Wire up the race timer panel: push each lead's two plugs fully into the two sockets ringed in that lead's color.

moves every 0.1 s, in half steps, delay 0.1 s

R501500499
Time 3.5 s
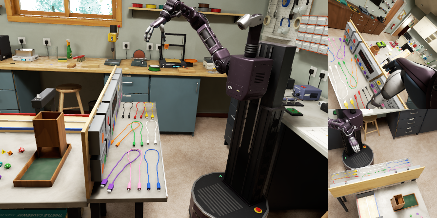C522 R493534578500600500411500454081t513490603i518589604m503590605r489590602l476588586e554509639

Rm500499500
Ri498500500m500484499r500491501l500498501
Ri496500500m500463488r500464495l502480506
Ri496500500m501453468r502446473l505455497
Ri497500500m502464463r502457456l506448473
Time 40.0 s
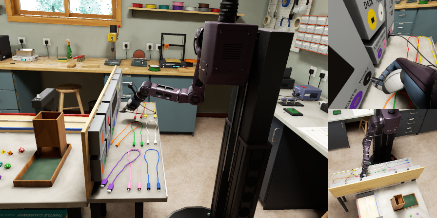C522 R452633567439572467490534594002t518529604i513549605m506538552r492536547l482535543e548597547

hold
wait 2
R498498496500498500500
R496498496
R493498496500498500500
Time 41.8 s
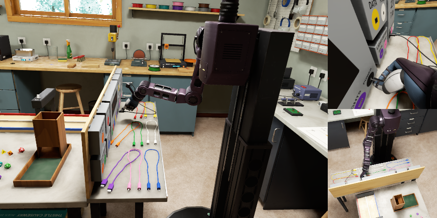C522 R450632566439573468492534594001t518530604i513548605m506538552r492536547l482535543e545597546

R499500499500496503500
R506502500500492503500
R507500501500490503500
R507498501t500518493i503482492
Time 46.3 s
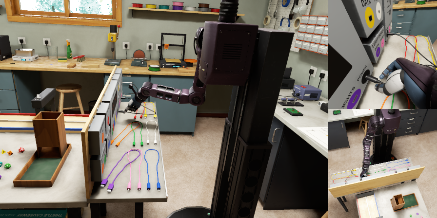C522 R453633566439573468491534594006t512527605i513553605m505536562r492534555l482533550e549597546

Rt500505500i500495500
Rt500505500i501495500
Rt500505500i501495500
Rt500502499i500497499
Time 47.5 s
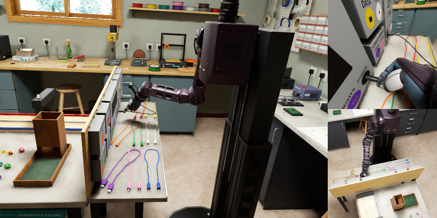C522 R453633566439573469492534594000t512534604i516546606m505536557r492534551l483533547e549597546

R490498494m500500497r500500498
hold
Rm500501498r499501498l500501499
hold
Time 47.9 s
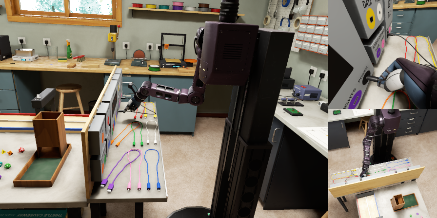C522 R452633566439573469492534594000t511535604i513546606m505537554r492534549l483533545e548597546

hold
R488498492499502501500
R487498488499504501500r500501499l500501499
R482498487
R479498487501502501500
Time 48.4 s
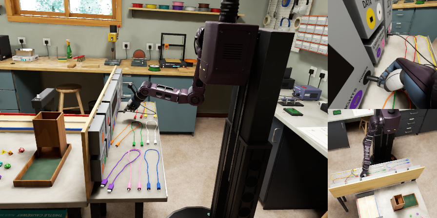C522 R452633566439573469493534594000t511535604i513546606m505538553r491535548l482534544e548597545

R478498489
R478496489
R477496490
hold
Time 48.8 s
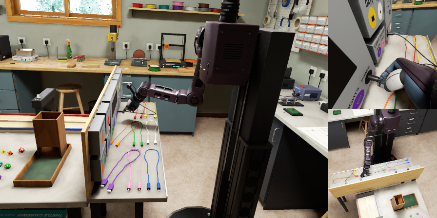C522 R451633565439573471495534594000t510536604i513547606m505538553r491536547l482535543e546598544

hold
R481496491
R487496494
R493496496
R496496496
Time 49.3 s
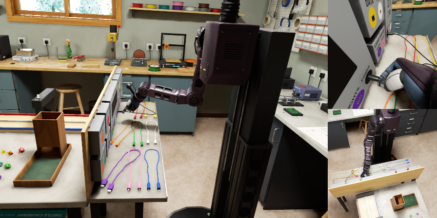C522 R451633565439573471495534594000t510536603i513547606m505538553r491536547l482535543e546598544

R497496497
R497496497
hold
hold
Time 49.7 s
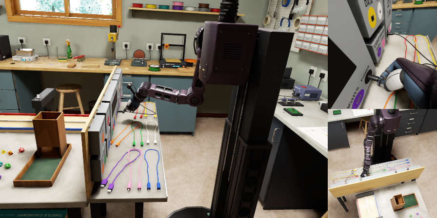C522 R452633565438573470495534594000t511536604i513547606m505538553r491536547l482535543e547598544

R500498497t503511496i503485494
R503498497t502501499i501495497m500500503r500499502l501499502
R501496499t501490500i499507499m500498505r500499506l501499505
R501490501t500486500i498511499m500499508r500499507l501499506
R506478505t500485501i498511500r500499505
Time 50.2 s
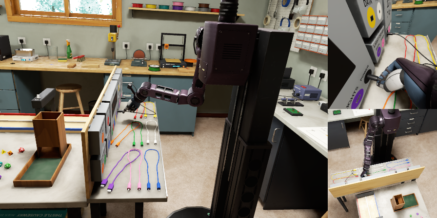C522 R452633565438573470494534594000t512534604i514548605m505537556r492535550l482534545e548598544

R516468506501496501500t500492501i499507500l500499502
R525470496504486504500t500498500i499502500m500500502r500500502l500500501
R536478481507474504500m500500501r500500501l500500501e553488531
R541486469510468504500i500499500e561486533
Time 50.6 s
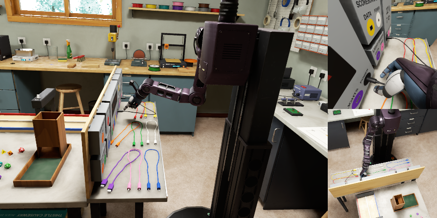C522 R455628566438572469490532594014t512521605i512558605m505536562r492534555l482533549e551597546

R542490465512466505500
R541492466510466506500
R536492468509468505500
R527494476507476504500
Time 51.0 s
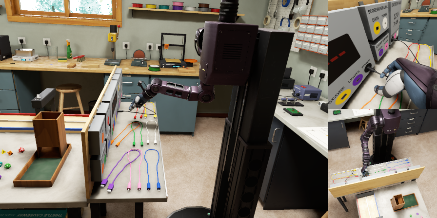C522 R463625559444573461468525592013t512522604i512557605m505536562r492534555l482533550e563594552

R517498483504484504500
R508500491
hold
R500498497
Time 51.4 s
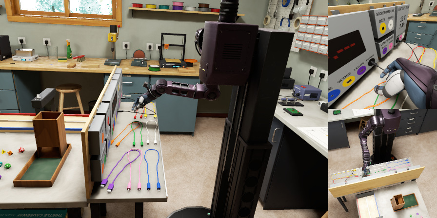C522 R467625556447573457456521588013t512522604i512557605m505536562r492534555l482533550e569592555

hold
hold
R499500499 B500504500
B500516500
B500532500
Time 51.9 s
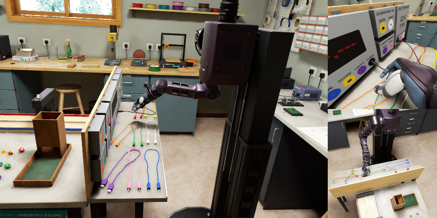C522 R467625555447573456456521588013t512522604i512557605m505536562r492534555l482533550e569592555

B500544500
B500548500
B500543500
B500531500
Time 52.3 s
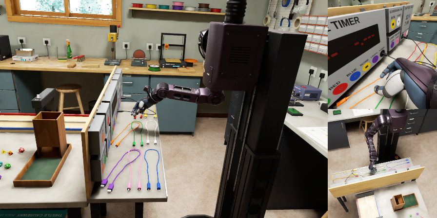C522 R469624535447573457456520588013t512522604i512557605m505536562r492534555l482533550e570592538

B500514500
hold
hold
hold
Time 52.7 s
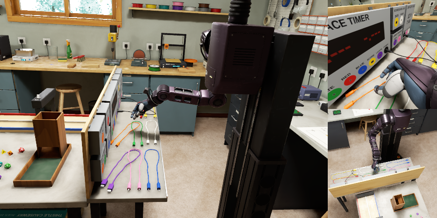C522 R469625530447573457456520588013t512522604i512557605m505536562r492534555l482533550e571592530

hold
hold
hold
hold
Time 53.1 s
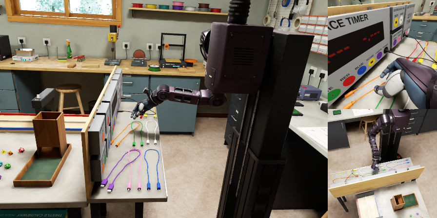C522 R469625531447573457456521588013t512522604i512557605m505536562r492534555l482533550e571592530

hold
R499500486501496501500
R500500470501492501500
R500500446504486501500
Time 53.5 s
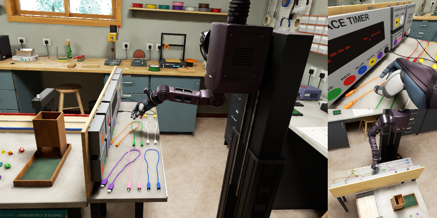C522 R469625530447573456455520587013t512522604i512557605m505536562r492534555l482533550e571592530

R500498425507482504500
R497500404509476505500
R498500391509472505500e495512472
R497500385510470504500e491510474
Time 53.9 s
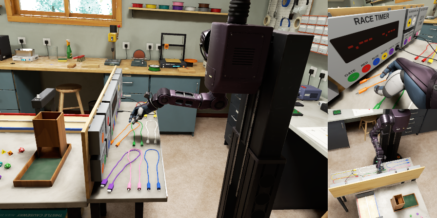C522 R469625514452574453443515581013t512522604i512557605m505536562r492534555l482533550e571594525

R499500384510468504500
R499500384509468505500
R499500384509468505500e481512470
R499500384509470505500e469510486
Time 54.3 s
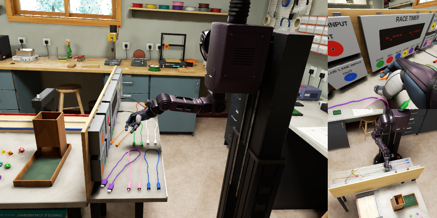C522 R469625491460576448427508568013t512522604i512557605m505536562r492534555l482533550e569596519

R499500384510470506500e464510487
R497502385509470505500e457510488
R499500384509468505500e451508483
R498504388509470505500e444506488
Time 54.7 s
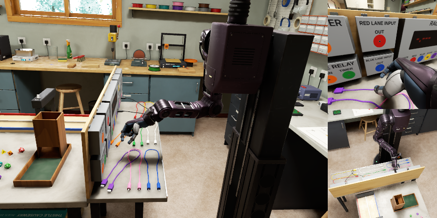C522 R469625468468578446414500552013t512522604i512557605m505536562r492534555l482533550e562598515

R498508391509470505500e440504487
R499522408507472504500e439502494
R498538426507476504500e450500493
R498550448506482502500e467500489
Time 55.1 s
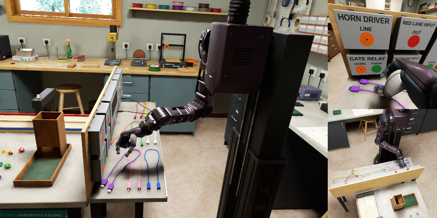C522 R469628448476581446406495534013t512522604i512557605m505536562r492534555l482533550e551599512

R498554460504486501500
R500554470504488501500
R500554473504488501500
R500544479501492501500
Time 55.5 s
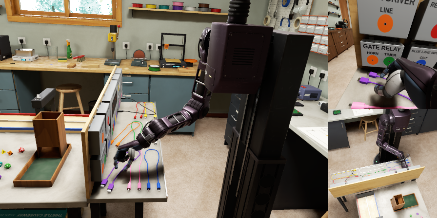C522 R469639440480582447403492524013t512522604i512557605m505536562r492534555l482533550e546599509

R499532486501494501500
R499516492
R500508497
hold
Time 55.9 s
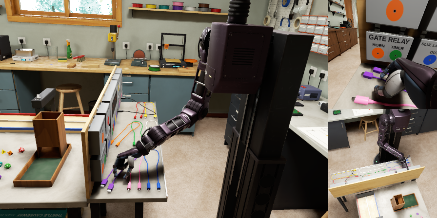C522 R469644438482582447402491520013t512522604i512557605m505536562r492534555l482533550e545599506

hold
hold
R494502489
R485502478
R478504467
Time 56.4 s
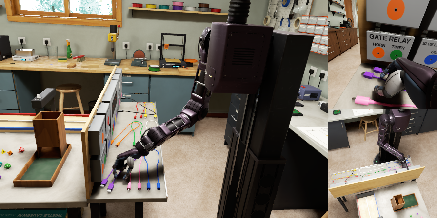C522 R468645437482582447402491520013t512522604i512557605m505536562r492534555l482533550e545599505

R475506465
R477512469
R484516475
R491520484
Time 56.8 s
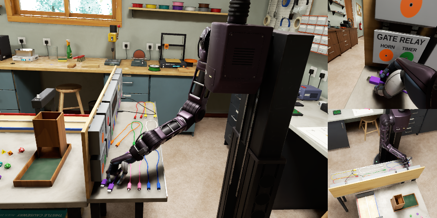C522 R463647431482582446402491520013t512522604i512557605m505536562r492534555l482533550e540599498

R495518488
R498512493
R500510497t499499501
Rt498498501
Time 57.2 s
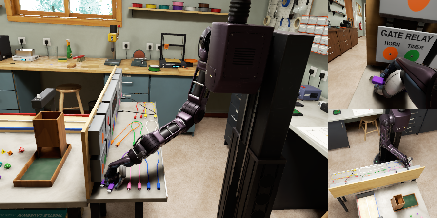C522 R462649429482582446402491520011t515523604i512557605m505536562r492534555l482533550e539599494

Rt497497501
Rt496497501
Rt496499501i500498500
R499508499t497502500i500496500
R496508499t497503500i500496500
R494508500t497504500i500495500
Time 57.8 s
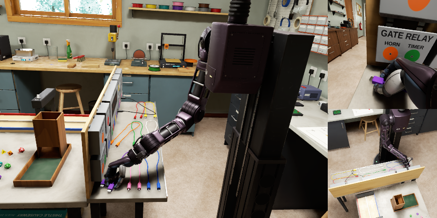C522 R462649429482582446402492520010t515524604i513556605m505536562r492534555l482533550e539599494

Ri501495500
R497508500t497504500i501495500
Rt497506498i501495498
R500500500t498515495i502487495m500500498r500500498l500500498
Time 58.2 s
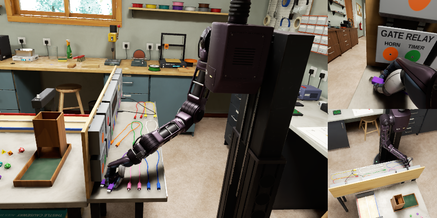C522 R462649429482582446402492520007t516525605i513552606m505536562r492534555l482533550e538598494

R503490503t499523491i503480491m500500497e498500514
R509474505501498501500i504480491r500500497l501500498e503502524
R515458508t501515495i500486494m500500497l501500498e507502531
R528464517500494500500t505508497i496490496m500500497r500500498e515504540
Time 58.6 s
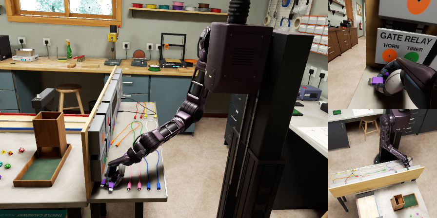C522 R462647429482583447402491520003t511528604i519551605m505536560r492534553l482533548e538599497

R537480528500490500500t505509497i501491497r500500498l500500498
R546496536500486500500t503510497i501491497m500500497r500500498l500500498
R549504538500484500500r500500498
R549508538500482500500m500500497r500500498l500500498
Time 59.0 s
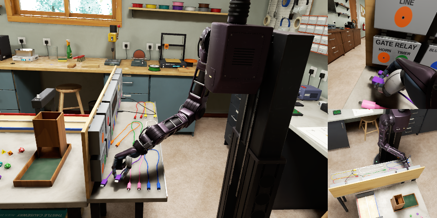C522 R469642434485583446401491514005t516526604i513551605m506537557r492534551l482533546e542599506

R548510537500482500500r500501498
R543514533500484500500
R534518525500488500500m500501499r500501499l500501499
R524524516
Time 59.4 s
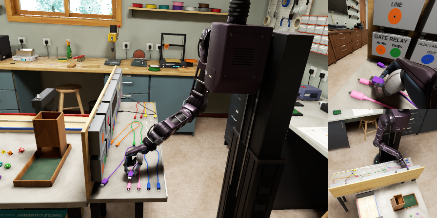C522 R479644442491583444400491502005t516526604i513551605m506537554r492534549l482533544e546598519

R510526506501496499500
R500518500r500501499l500501499
R499508499
Rt498510497
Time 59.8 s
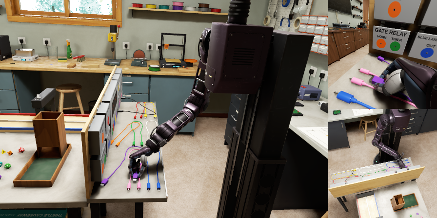C522 R482648444494583444400491499006t516526604i513551605m506537553r492535548l482534543e548597521

hold
hold
hold
hold
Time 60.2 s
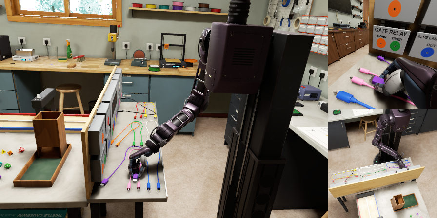C522 R482648444494583444400492499006t515526604i513551605m506537553r492535547l482535543e548597521

R497502497
hold
hold
hold
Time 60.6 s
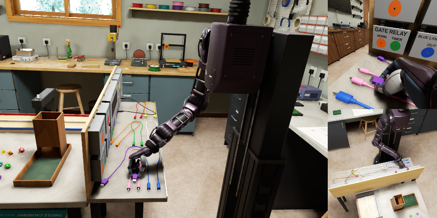C522 R481648444494583444400492499006t514526604i513551605m506537553r492535547l482535543e547597521

hold
R500500497499502501500r499501500
R501498499t499505499i501495499m500500502r500499501l500500501
R503494497t498499500i500502500m500499506r500499503l501498505
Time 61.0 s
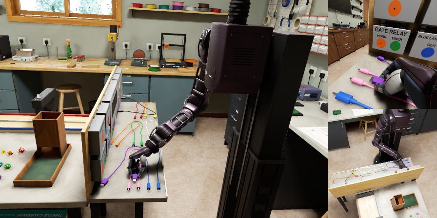C522 R481648444493583444400491499006t514526604i513551605m506537553r492536547l482535543e548597520

R501488499t499495500i500506500m500499508r500499505l500499504
R500470497t499495500i500506500r500499504l500499505
R502454494m499500504e488494519
R514460478500496500500r500500502l501499502e493498505
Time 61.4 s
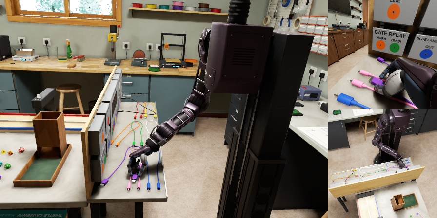C522 R482645444493582444400491500011t513523604i513556605m506536561r492534552l482533547e548597521

R526478462500494500500m500500501r500500502l501500501e503504487
R523502462
R515516474500498500500i499499500r500500502l500500501
R508516488500498500500
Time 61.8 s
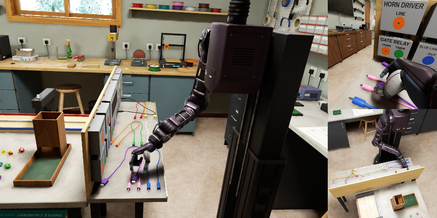C522 R485640439494582444400491497014t513521604i513558605m505536562r492534554l482533549e548597520

R504510496
hold
hold
R499500499
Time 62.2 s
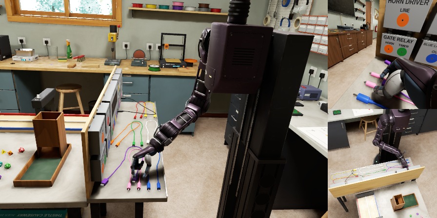C522 R486643437495582444400491496014t513521604i512557605m506536562r492534555l482533550e549598518

hold
hold
R501508487t500503500i501497500
R501514477500498500500t501510498i502490498m500500498r500500499l500500499
R501522474t500504499i500496499m499500500r499500500
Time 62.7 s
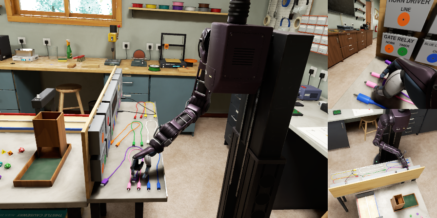C522 R486644436495582444400491496012t513522604i513556605m506536562r492534555l482533550e549598518

R500526479501498499500t500499500i500502500m500500501r500500501l501500500
R499528486i499505501m500500501r500500501l500500501
R499524492
R501514496
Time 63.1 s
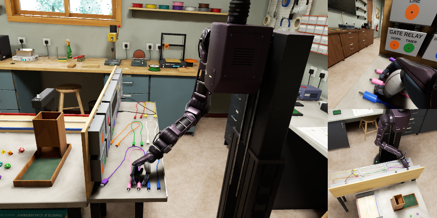C522 R486649432496583444400492495009t513524604i513555605m505536562r492534556l482533550e549599513

hold
R500508497t497498501
Rt497497501
Rt496496501
R500510497t497501501i500496500
R500514497
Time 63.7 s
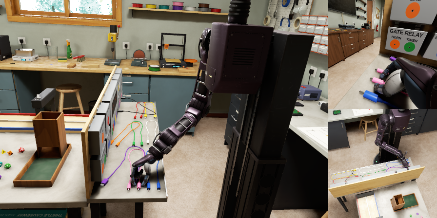C522 R486649432496582444400492495008t515525604i513555605m505536562r492534556l482533550e549599512

R501518499t497502501i500496500
Rt496501501i500496500
Rt496497500i500495500
Rt496498500i500497500
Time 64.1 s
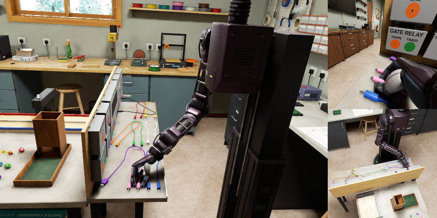C522 R487649432496582443401491495003t517529604i513553606m505536562r492534556l482533550e549599512

R500510500t497507498i502491497m500500499r500500499l501500499
R502498504t498517494i503484493m500500497r500500497l501500498
R498480511501502499500t499522491i504478489
R488458519499508499500m500500497l501500498
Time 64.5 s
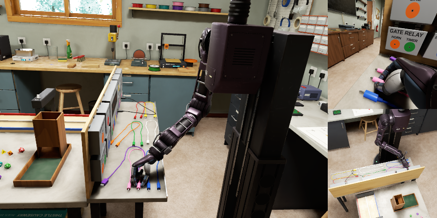C522 R487649433496583444400491495001t517529604i514549605m505536561r492534555l482533550e549599512

R477446523496518496500t500515495i502486495m500500497r500500498l501500498e498494517
R466444523494528492500t499509497i501492497r500500498
R455442524492536491500m500500497r500500498l500500498
R452442524492538491500t500509497r500500498l500500498
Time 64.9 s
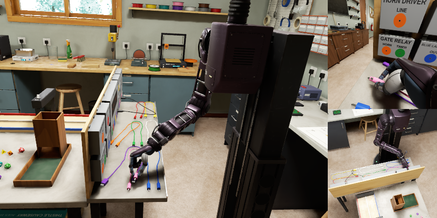C522 R482640437492581442400494506001t515529604i513549605m505537558r492534552l483533547e549598515

R453444535492540491500m500500497r500500498
R456448549492540491500t501512496i502489496r500500498l500500498
R463458572493536493500t501511497i502490497m500500498r500500498e503500511
R473472594494530495500t501513496i502488496m500501498r500501498l500501499e508494539
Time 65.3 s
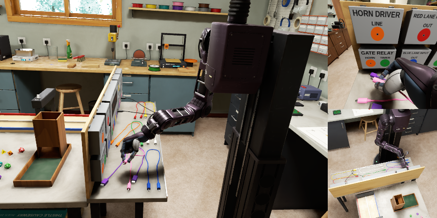C522 R473628444481579441406502533001t515529604i513549605m506537554r492534550l482533545e550599512

R482486610497524495500t501510497i502490497l500501499e515488561
R490492617497522495500t501509497i501491497e518482570
R491492615496520496500r499501499l500501499e518478573
R490494617496520496500e518472573
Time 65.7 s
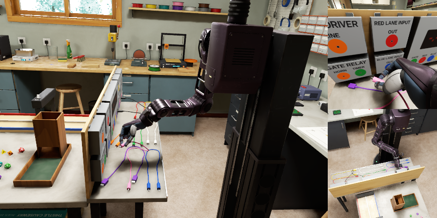C522 R468624466474578443413507550002t516530604i514550605m506538553r492534548l482534544e552597522

R488494615496520496500
R489494618497520495500
R491494618497520495500
R491494615497520495500e514460566
